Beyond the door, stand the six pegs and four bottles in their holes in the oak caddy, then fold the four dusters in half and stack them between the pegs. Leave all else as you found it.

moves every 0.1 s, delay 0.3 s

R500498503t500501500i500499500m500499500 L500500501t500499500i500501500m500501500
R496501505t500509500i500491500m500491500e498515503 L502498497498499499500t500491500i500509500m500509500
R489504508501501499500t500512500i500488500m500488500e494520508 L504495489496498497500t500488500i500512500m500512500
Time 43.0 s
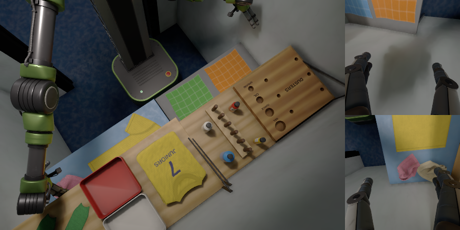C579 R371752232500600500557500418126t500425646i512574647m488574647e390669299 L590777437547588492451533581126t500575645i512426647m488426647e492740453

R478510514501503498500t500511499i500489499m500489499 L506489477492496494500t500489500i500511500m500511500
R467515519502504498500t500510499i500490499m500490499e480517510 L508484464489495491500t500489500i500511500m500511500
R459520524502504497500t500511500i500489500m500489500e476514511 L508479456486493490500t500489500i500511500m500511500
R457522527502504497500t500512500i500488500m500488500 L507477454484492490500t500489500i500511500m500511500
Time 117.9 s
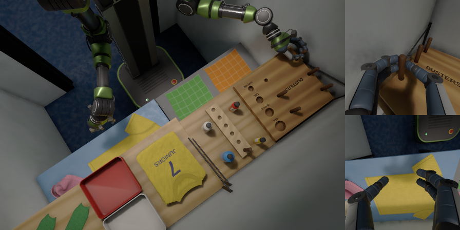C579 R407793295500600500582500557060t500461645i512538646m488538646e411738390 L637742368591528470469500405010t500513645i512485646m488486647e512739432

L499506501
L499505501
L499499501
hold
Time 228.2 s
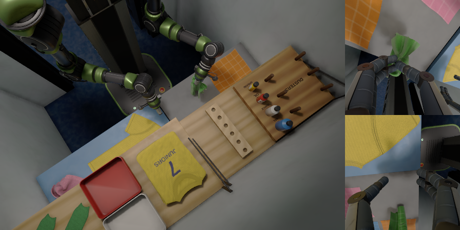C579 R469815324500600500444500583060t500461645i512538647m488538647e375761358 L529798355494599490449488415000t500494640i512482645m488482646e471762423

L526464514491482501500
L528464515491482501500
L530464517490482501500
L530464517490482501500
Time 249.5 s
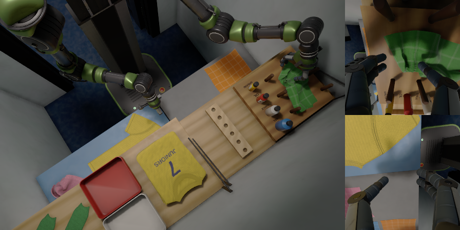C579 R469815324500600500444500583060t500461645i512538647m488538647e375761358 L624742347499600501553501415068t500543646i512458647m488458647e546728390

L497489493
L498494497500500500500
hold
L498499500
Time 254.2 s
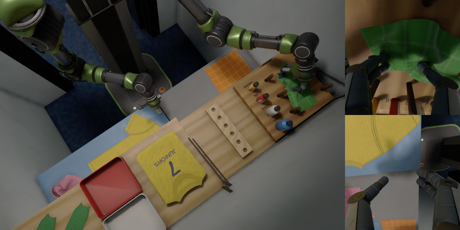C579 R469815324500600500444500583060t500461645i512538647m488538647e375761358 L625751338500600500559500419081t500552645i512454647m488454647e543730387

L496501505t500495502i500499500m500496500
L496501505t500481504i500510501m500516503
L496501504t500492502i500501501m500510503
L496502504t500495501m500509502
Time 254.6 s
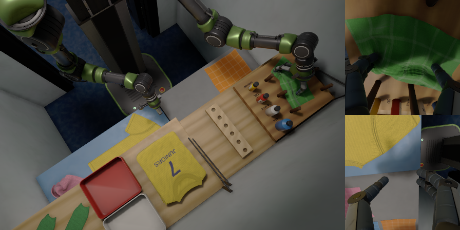C579 R469815324500600500444500583060t500461645i512538647m488538647e375761358 L624752339500600501559501419117t500568644i512441646m488428644e542731388

L496503504t500491501i500508501m500508502
L496503504t500483501i500514500m500513502
L496503504
L496503504t500490500m500510501
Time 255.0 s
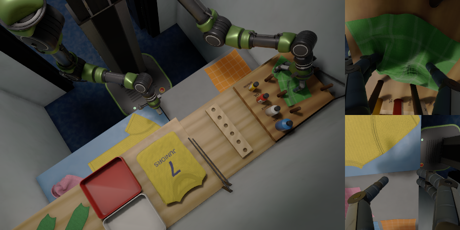C579 R469815324500600500444500583060t500461645i512538647m488538647e375761358 L623752341500600500559500419099t500558646i512445647m488440647e542731388

L496503504i500505500m500509500
L496503504t500497499
L496503504i500503500
L496503505m500506500
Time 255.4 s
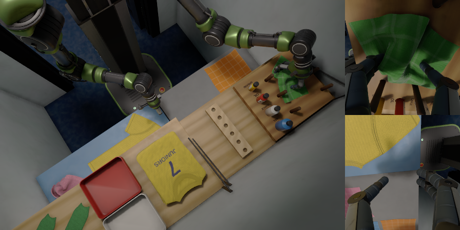C579 R469815324500600500444500583060t500461645i512538647m488538647e375761358 L622751342500600500559500419076t500546646i512458647m488447647e541732389

L496503505i500502500
L496503504m500505500
L497502504t500498500
hold
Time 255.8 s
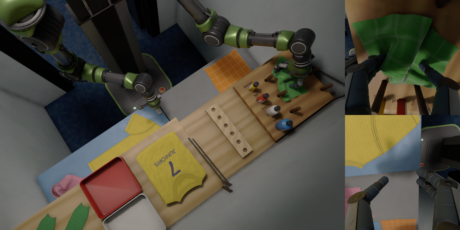C579 R469815324500600500444500583060t500461645i512538647m488538647e375761358 L622751343500600500559500419071t500545645i512462647m488452646e541733390

L498502502
Li500500499m500502500
Li500500499
Li500499500
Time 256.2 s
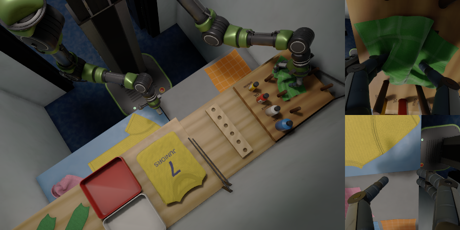C579 R469815324500600500444500583060t500461645i512538647m488538647e375761358 L621752343500600500559500419068t500544645i512463646m488455646e540734390

L499499500t500497500i500501500m500503500
L499496501t500493500i500504500m500505500
L499491501t500491500i500505500m500507501
L498483501i500505500m500505500
L498475501t500504500i500493500m500500501
L496469501499501499500m500498500
L496472501
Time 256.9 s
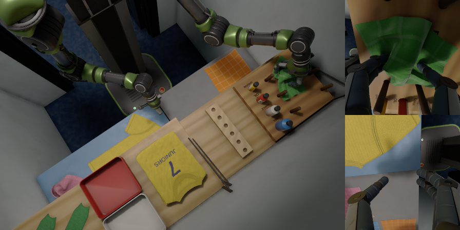C579 R469815324500600500444500583060t500461645i512538647m488538647e375761358 L621750344500600500559500419056t500537645i512467646m488460647e541733390

L496482501499501499500
Li500499501
hold
L499499500
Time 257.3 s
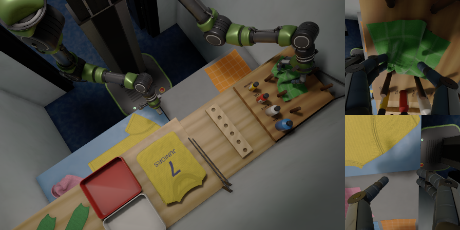C579 R469815324500600500444500583060t500461645i512538647m488538647e375761358 L621742344501600499558499419065t500542645i512460646m488459647e543731389

L499498499t500494500i500506500m500506500
L500497497498500499500t500488500i500512500m500512500
L503496493497501498500t500488500i500512500m500512500
L506495489494502496500t500488500i500512500m500512500
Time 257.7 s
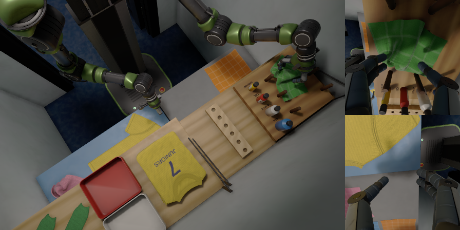C579 R469815324500600500444500583060t500461645i512538647m488538647e375761358 L621741344501600499558499419064t500541645i512460647m488460647e543731389

L508494486493503495500t500488500i500513500m500512500
L510494483492503494500t500488500i500513500m500512500
L510494483491502494500t500498499i500502499m500502499
L510496483491502494500t500491497i500508497m500508498
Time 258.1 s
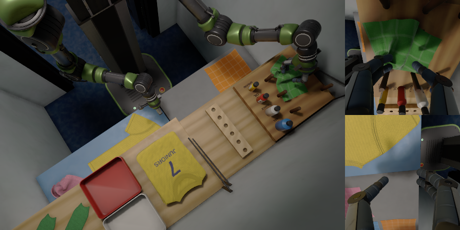C579 R469815324500600500444500583060t500461645i512538647m488538647e375761358 L623740341504600494556493418033t500525645i512475647m488475647e543730389

L510498484491501494500t500496500i500504500m500505500
L510501484491501494500t500493499i500507499m500506499
L509503484491501494500t500486494i500512496m500511496
L509504484491501494500t500501500i500500501m500500501
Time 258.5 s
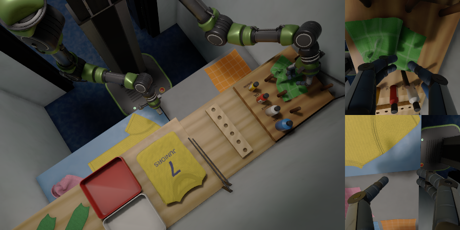C579 R469815324500600500444500583060t500461645i512538647m488538647e375761358 L627738335510598484554481418015t500516644i512484646m488484646e543730389

L509505485491501495500t500496499i500504499m500505499
L508508486492501495500t500508504i500494502m500495502
L506513489494501496500
L504517491496500497500
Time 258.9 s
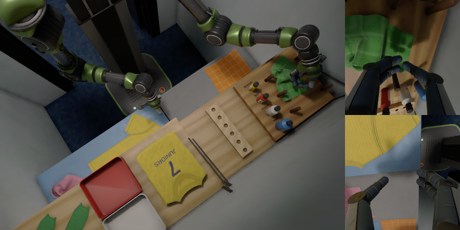C579 R469815324500600500444500583060t500461645i512538647m488538647e375761358 L631740329516595475551470420005t500511643i512489645m488488645e543731389

L502520493497500498500i500498501m500498501
L501518495
L500515497
hold
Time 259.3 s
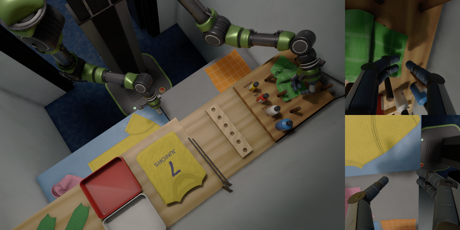C579 R469815324500600500444500583060t500461645i512538647m488538647e375761358 L633745325519593469550464421014t500516645i512485646m488485646e541733390

L499504500
hold
hold
hold
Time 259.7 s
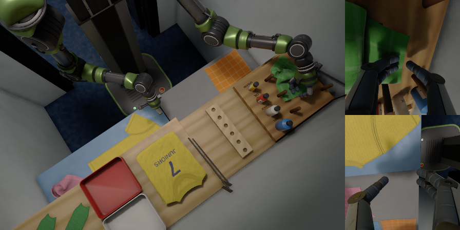C579 R469815324500600500444500583060t500461645i512538647m488538647e375761358 L634749325520593468549463421014t500516645i512485647m488485647e540734390

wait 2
L498500500
L498502500
hold
L498502501
L498502501
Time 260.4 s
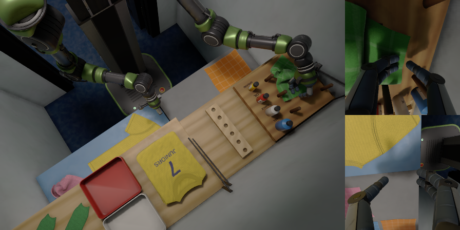C579 R469815324500600500444500583060t500461645i512538647m488538647e375761358 L634750325520593468549463421014t500516645i512485647m488485647e540734390

hold
hold
L499501500
Li500498501
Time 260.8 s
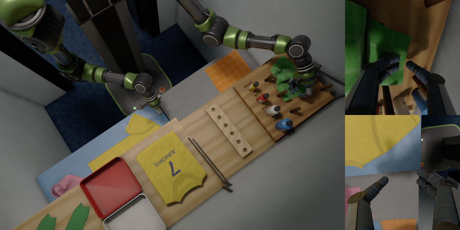C579 R469815324500600500444500583060t500461645i512538647m488538647e375761358 L633750325520593468549463421013t500516645i512486646m488486646e540734390

Lm500498501
Li500497501
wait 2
L500501499m500497501
L502501497i500497501
L506501495m500497502
L509502493500499500500i500497502
L511502492
L512502491
